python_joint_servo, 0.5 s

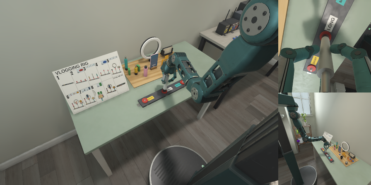R joints 33 8 85 9 -53 166, 438 -220 130, 1 -1 -100, -92 38 -1, 26, tips 0 -21 151, 18 11 152, -19 11 151. Torso joints 838. Base. Camera 61 434 846, 46 -47 -76, -72 -70 0
arm.servo_j([0.584, 0.148, 1.477, 0.155, -0.932, 2.899])
arm.gripper.move(0.026)
arm.move_thumb(0.000, -0.021, 0.151)
arm.move_index(0.018, 0.011, 0.152)
arm.move_middle(-0.019, 0.011, 0.151)
torso.move(0.838)
base.move(0.000, 0.000, 0.000)

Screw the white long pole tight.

arm.servo_j([0.584, 0.142, 1.481, 0.156, -0.933, 2.895])
arm.gripper.move(0.038)
arm.move_thumb(0.000, -0.027, 0.152)
arm.move_index(0.024, 0.014, 0.152)
arm.move_middle(-0.024, 0.014, 0.151)
